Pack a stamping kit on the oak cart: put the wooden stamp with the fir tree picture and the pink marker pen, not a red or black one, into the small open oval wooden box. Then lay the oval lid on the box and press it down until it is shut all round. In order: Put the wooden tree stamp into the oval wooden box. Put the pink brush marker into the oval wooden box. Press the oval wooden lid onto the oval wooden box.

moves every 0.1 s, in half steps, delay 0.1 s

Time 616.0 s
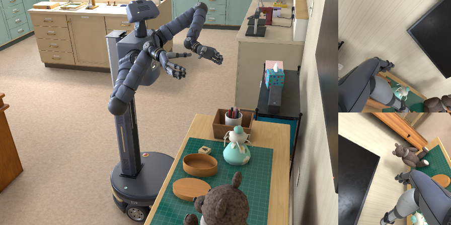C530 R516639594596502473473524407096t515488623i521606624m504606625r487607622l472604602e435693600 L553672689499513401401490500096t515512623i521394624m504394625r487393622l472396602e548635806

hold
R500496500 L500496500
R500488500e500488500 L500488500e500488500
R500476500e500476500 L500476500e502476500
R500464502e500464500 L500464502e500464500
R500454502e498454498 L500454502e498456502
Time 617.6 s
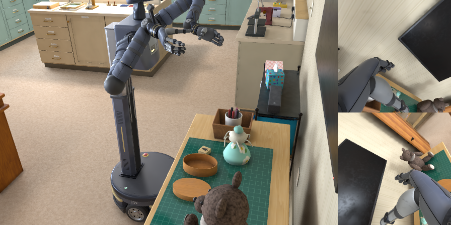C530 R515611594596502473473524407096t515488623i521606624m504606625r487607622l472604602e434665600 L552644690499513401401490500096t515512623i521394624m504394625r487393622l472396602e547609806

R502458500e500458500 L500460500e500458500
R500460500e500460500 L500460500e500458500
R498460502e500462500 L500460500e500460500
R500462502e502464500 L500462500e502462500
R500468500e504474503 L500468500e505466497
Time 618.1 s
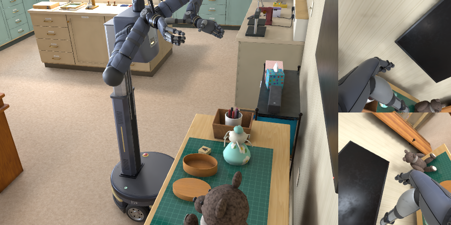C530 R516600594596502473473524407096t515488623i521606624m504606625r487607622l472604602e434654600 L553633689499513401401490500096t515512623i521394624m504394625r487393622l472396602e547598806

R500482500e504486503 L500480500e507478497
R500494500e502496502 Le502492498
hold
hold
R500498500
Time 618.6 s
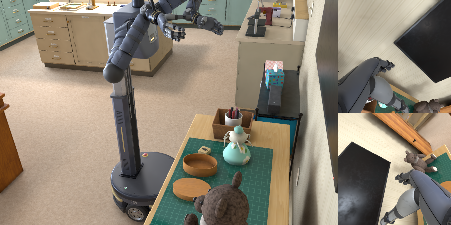C530 R516597594596502473473524407096t515488623i521606624m504606625r487607622l472604602e435651601 L553630689499513401401490500096t515512623i521394624m504394625r487393622l472396602e548593806

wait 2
Ri499500500m500491500r500498500
Ri497500500m500470494r500475500l501490505
Ri495500500m501448474r501445484l504460505
Ri495500500m502450454r502442458l507438483
Rm502471458r502464447l506449456
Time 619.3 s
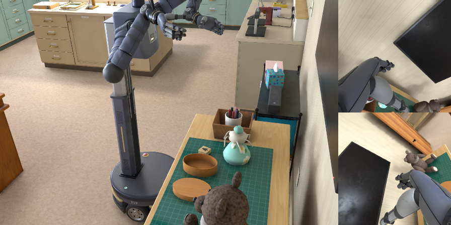C530 R516597594596502473473524407086t515488623i518605624m504572617r488576620l473588609e435651600 L553630689499513401401490500096t515512623i521394624m504394625r487393622l472396602e548593806

Rr501489464l503477457
Rl500499477
Rm500500498r501500496l500501494
Rl501500498
Rl501500498
hold
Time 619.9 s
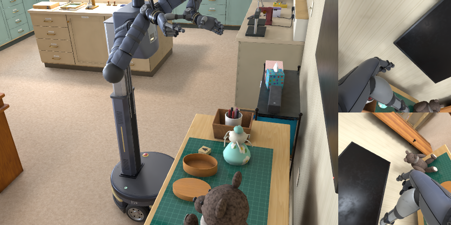C530 R516597594596502473473524407072t515488623i515605624m506544575r490541567l479538562e435651600 L553630689499513401401490500096t515512623i521394624m504394625r487393622l472396602e548593806

Rl500500498
hold
Rl500500499
R502510498500500502500t500506502i500488502
R511536492501502508500t500512502i500483502
R520562485502506512500t500511501
R525582481504506515500t500511500i500496500
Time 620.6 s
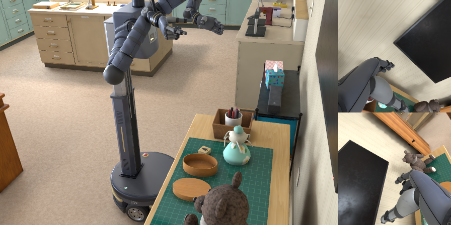C530 R517602593596506472471523407056t515496625i515591626m506544575r491540566l479539560e435653601 L553630689499513401401490500096t515512623i521394624m504394625r487393622l472396602e548593806

R527592482504506517500t499500500i500499500e492540515
R529596482503508519500t500511501i501486500m500500498r500500498l500501498e486530512
R527596484504508517500t500503500i500499500m500500499r499500500l500500499e488528512
R524598487504506517500t500500499e490530513
R526598490502506516500t500498499m500500501r500500501l500500501e490526511
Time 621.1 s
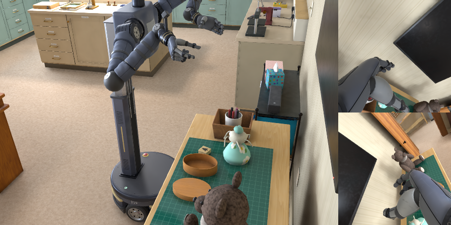C530 R525629588592521466462521410043t515506625i515584626m506544573r490540566l479539559e433663605 L553630689499513401401490500096t515512623i521394624m504394625r487393622l472396602e548592806

R523598491502506514500e494524511
R521600495504506515500e496524512
R520600499504504515500e500526514
R518600501502504514500e502528514
R516600502502506512500e506532517
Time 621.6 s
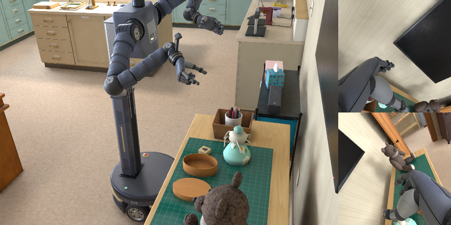C530 R531657586586535462455517412046t515505625i515588626m506544574r490540566l478539560e432670608 L553630689499513401401490500096t515512623i521394624m504394625r487393622l472396602e548592806

R513600506504506513500e512556532
R511600508504506513500e513560538
R509602509502504514500
R506600513502504514500
R504600515502506514500e506532525
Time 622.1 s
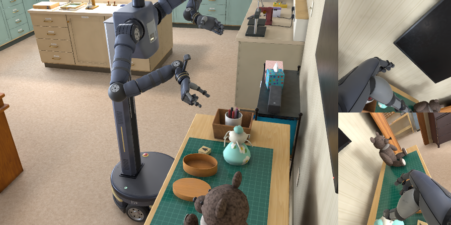C530 R534685588579546459449512415046t515505625i515588626m506544574r490540566l478539560e434683616 L553630689499513401401490500096t515512623i521394624m504394625r487393622l472396602e548592806

R502600516502506512500e508530525
R499600518502506512500e508532529
R499600520504506515500e507546548
R497600520504506515500e509548552
R493600523504506515500
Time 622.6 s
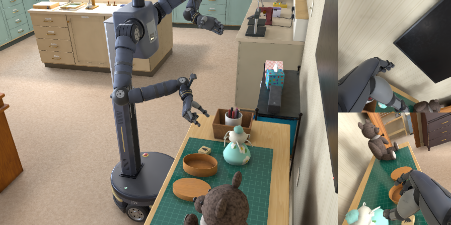C530 R533714593570557456443508418046t515505625i515588626m506544574r490540566l478539560e436693625 L553630689499513401401490500096t515512623i521394624m504394625r487393622l472396602e548592806

R493596523502504514500
R493592521502504514500
R493584519502506512500e515518524
R493568517503504510500
R494548513503502508500
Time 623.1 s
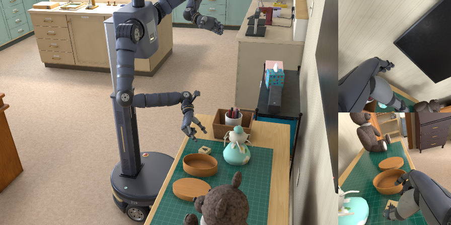C530 R531739598560566454438501421046t515505625i515588626m506544574r490540566l478539560e439701635 L553630689499513401401490500096t515512623i521394624m504394625r487393622l472396602e548593806

R497524508
hold
hold
hold
hold
R509524493
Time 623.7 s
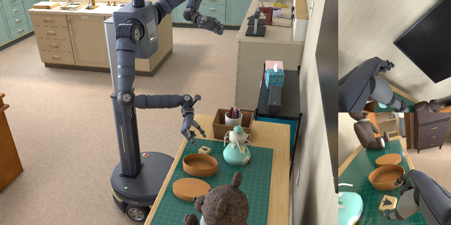C530 R530744600557568455438500422046t515505625i515588626m506544574r490540566l478539560e440703638 L553630689499513401401490500096t515512623i521394624m504394625r487393622l472396602e548593806

R520546487
R520548489
R518540490
R513536492
R509530493e518500501
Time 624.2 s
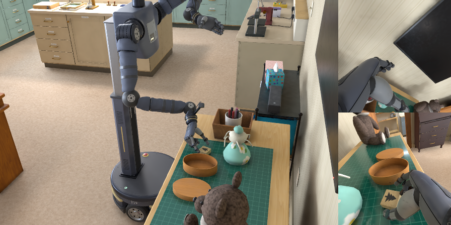C530 R535755597557568455438500422046t515505625i515588626m506544574r490540566l478539560e445704640 L553630689499513401401490500096t515512623i521394624m504394625r487393622l472396602e548593806

R505518497
hold
hold
hold
Rt500508500i500493500
Rt500511500i500489500
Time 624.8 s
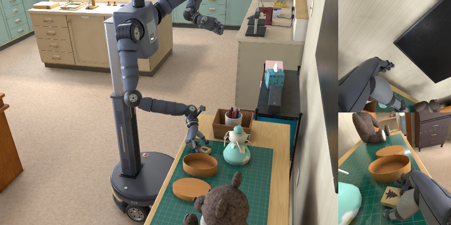C530 R536758596558568455438500422046t515505625i515588626m506544574r490540566l478539560e448705641 L553630689499513401401490500096t515512623i521394624m504394625r487393622l472396602e548593806

Rt500511500i500489500
Rt500510500i500489500
Rt500509500i500488500
Rt500499499i500497499
Rt501503499i501494498m500500498r500500498l501500499
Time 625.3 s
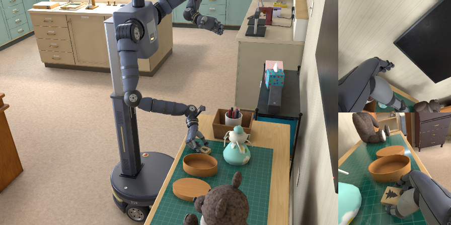C530 R536758596557568455438500422028t515516625i515575626m506544574r490540566l478539560e448705641 L553630689499513401401490500096t515512623i521394624m504394625r487393622l472396602e548593806

R500500500t501509498i501490497m500500497r500500497l501500497
R500484500t501512499m500500497
R500456500t501513499i501489499m500500497r500500497l501500497
R499436496500494500500m500500497r500500497
R497430490500486502500m500500497r500500497l500500498
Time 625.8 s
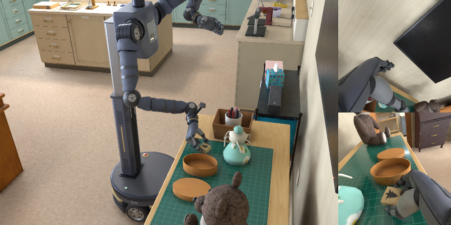C530 R536752596558568455438500421028t515516624i515574625m506544570r490540562l479539556e447704640 L553630689499513401401490500096t515512623i521394624m504394625r487393622l472396602e548593806

R494442483500476502500m500500497r500500497l500500498e460468454
R493462477500468502500e453460449
R494476475499464504500m500500497r500501497l500501498e451456448
R494480475499464504500e455452451
R494482475499464504500t500511498m500500497l500501498e456448453
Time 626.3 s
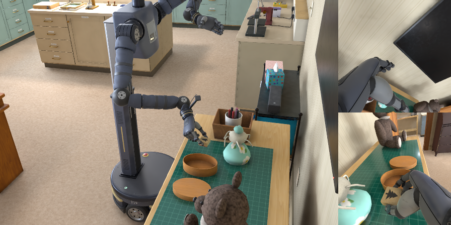C530 R535740591566570471461498408028t515516625i515574626m506544566r491541558l479540553e436695628 L553630689499513401401490500096t515512623i521394624m504394625r487393622l472396602e548593806

R493484477500462502500m500501498r499501498e460442454 L500500502
R494484475500462502500e464440454
R494486475499464504500e472438458
R494490475499464504500r500502499l500501499e479438463
R496492473499464504500e485438465
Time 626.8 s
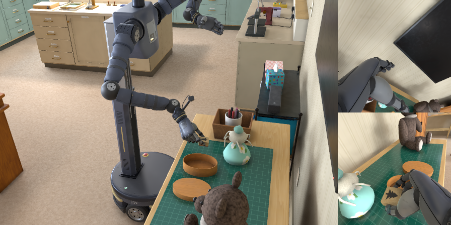C530 R534736585569572495496497400028t515516624i515574626m506545563r490542556l478541551e426680615 L553630689499513401401490500096t515512623i521394624m504394625r487393622l472396602e548593806

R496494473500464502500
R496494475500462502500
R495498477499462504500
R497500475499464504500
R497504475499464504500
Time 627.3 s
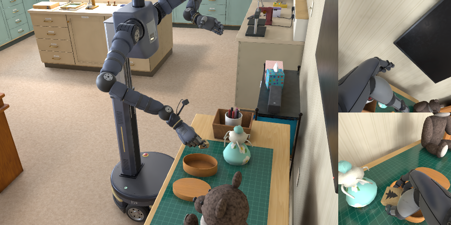C530 R532735579564574518531497405028t515516624i515574626m506545563r490543556l478542551e424665607 L553630689499513401401490500096t515512623i521394624m504394625r487393622l472396602e548593806

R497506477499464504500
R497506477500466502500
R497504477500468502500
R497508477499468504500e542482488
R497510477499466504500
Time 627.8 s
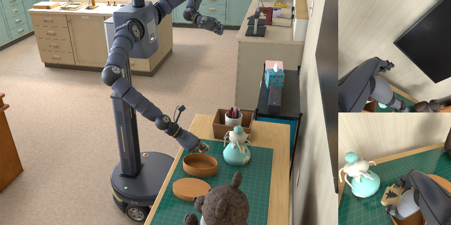C530 R532737573553576537560497420028t515516624i515574626m506545563r490543556l478542551e432655602 L553630689499513401401490500096t515512623i521394624m504394625r487393622l472396602e548593806

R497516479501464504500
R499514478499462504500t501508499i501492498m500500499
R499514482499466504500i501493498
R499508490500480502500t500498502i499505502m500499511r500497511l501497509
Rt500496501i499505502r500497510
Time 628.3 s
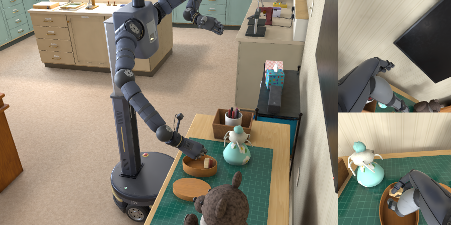C530 R530741568536578552582500443006t516531622i517558623m506545563r490543556l478541551e446660603 L553630689499513401401490500096t515512623i521394624m504394625r487393622l472396602e548593806

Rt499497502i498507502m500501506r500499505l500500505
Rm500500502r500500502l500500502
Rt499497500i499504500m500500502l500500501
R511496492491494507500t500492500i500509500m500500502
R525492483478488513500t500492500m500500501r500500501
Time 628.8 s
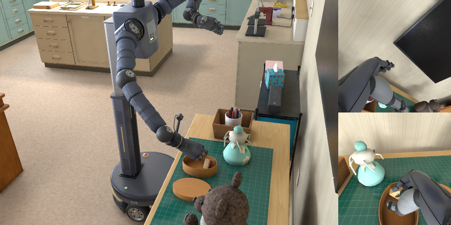C530 R530741568535578551583500444016t515525624i515568625m506544574r490540565l479539559e448661603 L552630689499513401401490500096t515512623i521394624m504394625r487393622l472396602e548593806

R533490481473486516500
R531492478471486516500
R523502479476490513500
R512518484485494508500
R503528490493496505500
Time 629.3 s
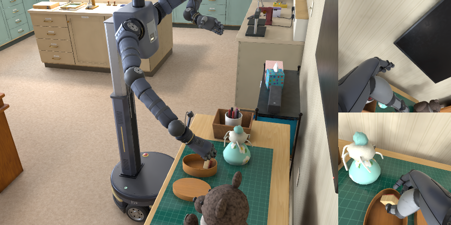C530 R537740561519592535589499454026t515519625i515575625m506544574r490540566l479539560e457658603 L553630690499513401401490500096t515512623i521394624m504394625r487393622l472396602e548593806

R501530496
R500528498
R500528500
R500518502
hold
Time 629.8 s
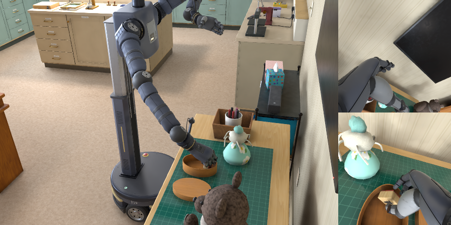C530 R537748560517593534589500455026t515519625i515575625m506544574r490540566l479539560e465665608 L553630689499513401401490500096t515512623i521394624m504394625r487393622l472396602e548593806

R500500500
hold
R500500500t500505500i500498500
Rt500513500i500489500
Rt500514500i500488500
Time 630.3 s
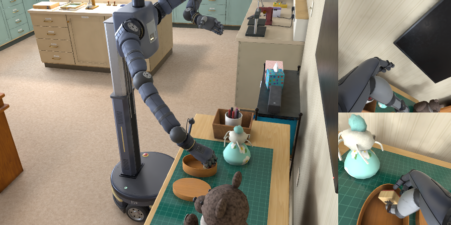C530 R537748560517593534589500455023t515521625i515574625m506544574r490540566l479539560e466666608 L553630689499513401401490500096t515512623i521394624m504394625r487393622l472396602e548593806

Rt500511500i500488500
Rt500501500i500499500
Rt501505498i501495498r500500499
Rt501509497i502491497m500500497r500500497l501500498
Rt501513496i502488497
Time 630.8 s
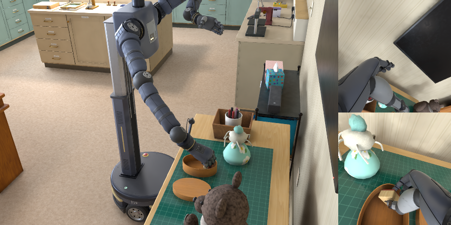C530 R537748560517593534589500455011t515528625i515566625m506544574r490540566l479539560e466666608 L553630689499513401401490500096t515512623i521394624m504394625r487393622l472396602e548593806

R500498500m500500497r500500497l501500497
R493490505495494507500i501488497m500500497r500500497
R482480510489486519500m500500497r500500497l501500497
R478482509486480524500m500500497r500500497
R484492510486478526500
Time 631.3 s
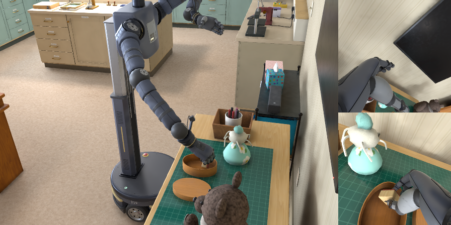C530 R535746561506595529592506461010t515530624i515565626m507544569r490540561l480539555e463661605 L553630689499513401401490500096t515512623i521394624m504394625r487393622l472396602e548593806

R492498511486478528500m500500497r500501497l500500498
R494502511486480530500
R496504512486480528500m500500497l500501498
R497504510488478529500
R495504509488478529500m500501498r499501499l500501499
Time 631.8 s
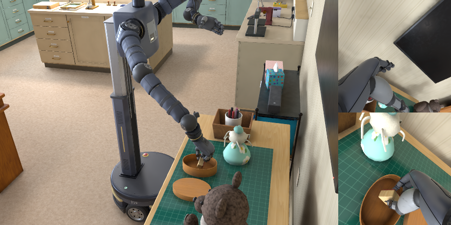C530 R531746563479597516594524476010t515530624i515565626m507544565r491541558l479539553e467654604 L553630689499513401401490500096t515512623i521394624m504394625r487393622l472396602e548593806

R494506511486478528500
R494506511486478528500
R494506511486478528500r500501499l500501499
R494506511486480528500
R494508511486478528500
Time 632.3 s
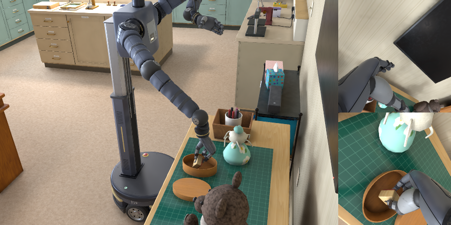C530 R528748565450587494587549492011t515530624i515565626m507545563r490542556l478541551e476652607 L553630689499513401401490500096t515512623i521394624m504394625r487393622l472396602e548593806

R494506511486478526500
R492508511486480526500
R495504509489486519500
hold
hold
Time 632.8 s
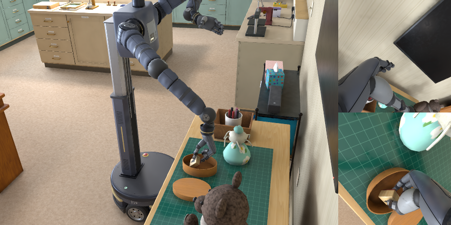C530 R526749567436573475575566499011t515530624i515565626m507545563r490542556l478541551e484652611 L553630689499513401401490500096t515512623i521394624m504394625r487393622l472396602e548593806

hold
hold
R498508500
R500514500
R502514500
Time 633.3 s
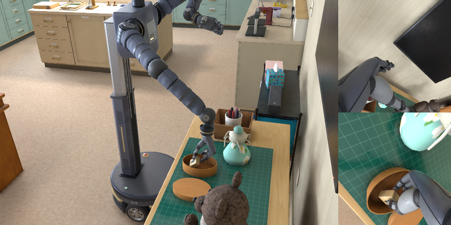C530 R526750567436573476575566499011t515530624i515565626m507545563r490542556l478541551e484653611 L553630689499513401401490500096t515512623i521394624m504394625r487393622l472396602e548593806

R500510500
hold
hold
R500500500
hold
Rt500509498i501491498
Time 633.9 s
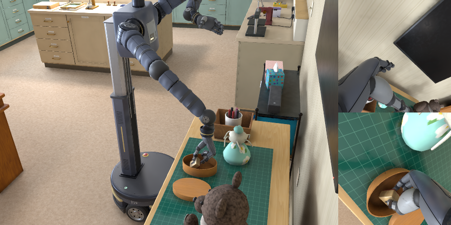C530 R526752567436573475575566499011t515529624i515565626m507545563r490542556l478541551e485655612 L553630689499513401401490500096t515512623i521394624m504394625r487393622l472396602e548593806

Rt500503499i500497499
Rt500499500i500501500
Rt500498500i500502500
Rt500497500i500503500
Rt500496500i500504500
